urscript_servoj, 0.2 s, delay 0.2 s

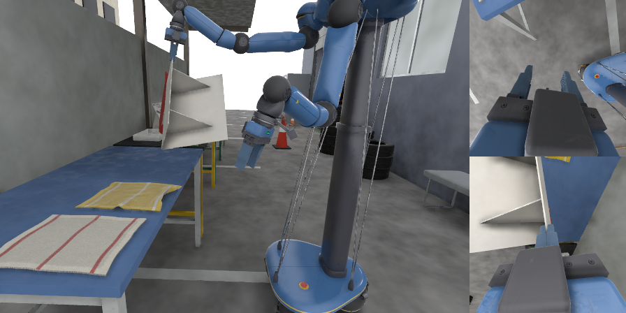R joints -12 76 45 -2 -111 -96, 760 -80 1367, 19 0 -98, 94 29 18, 3. L joints 46 9 103 15 -98 -75, 433 501 1024, 33 -1 -94, -51 -84 -17, 59. Torso joints 841. Base. Camera 488 1200 1232, -3 -97 -26, -100 2 3
servoj([-0.2105, 1.3257, 0.7941, -0.0431, -1.9306, -1.6715]) # right
rq_move(247) # right
servoj([0.8035, 0.1507, 1.7960, 0.2554, -1.7103, -1.3087]) # left
rq_move(94) # left
set_torso([0.841])
set_base([0.000, 0.000, 0.0000])

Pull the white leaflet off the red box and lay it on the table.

servoj([-0.2119, 1.3303, 0.7905, -0.0471, -1.9368, -1.3907]) # right
rq_move(254) # right
servoj([0.7254, 0.1598, 1.8318, 0.4165, -1.6701, -1.3936]) # left
set_base([0.000, 0.000, 0.0002])
